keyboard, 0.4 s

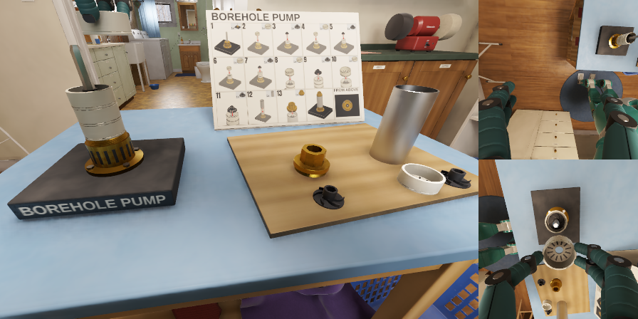R -159 -28 292, 0 100 -1, -12 1 99, 46, tips 0 -31 145, 12 32 146, -12 31 147. L -536 -283 82, 0 100 0, 99 0 13, 126, tips 0 75 145, 12 -74 147, -12 -74 147. Base. Head -8 31. Camera 209, 0 52 86, 100 0 0

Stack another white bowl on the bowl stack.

R> a9 r4 s4 x14
